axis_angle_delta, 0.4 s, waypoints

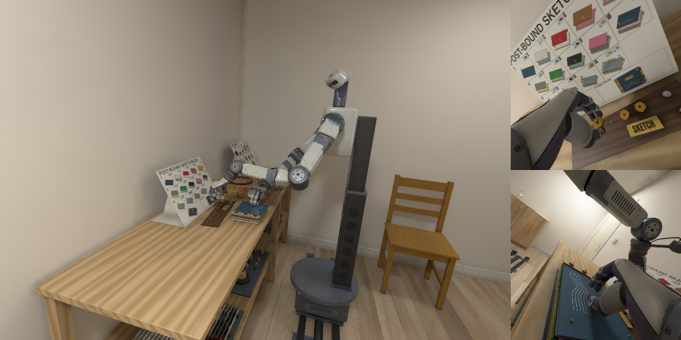R 432 313 51, 12 66 -74, 14 73 67, 10, tips 16 36 122, 24 61 125, 7 61 125, -10 40 66, -21 39 59. L 611 413 86, 0 0 -100, -98 -22 0, 17, tips 15 -29 124, 23 -62 125, 6 -62 125, -10 -41 58, -21 -40 53. Base. Camera 41 1583 590, 29 -92 -25, -95 -31 5

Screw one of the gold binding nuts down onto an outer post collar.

right position: 0.1 -0.4 -1.5; rotation: -0.96 0.02 -0.29 1.2; gripper: 4.9; thumb: 0.3 -4.0 0.3; index: 0.0 0.0 0.0; middle: 0.0 0.0 0.0; ring: 0.0 0.0 0.0; little: 0.0 0.0 0.0
left position: -7.5 0.7 1.5; rotation: 0.00 0.01 1.00 37.5; gripper: 0.2; thumb: 0.1 -1.7 -0.5; index: -0.1 0.6 -0.2; middle: 0.0 0.8 -0.3; ring: -0.1 -0.1 -0.2; little: 0.0 -0.1 -0.2
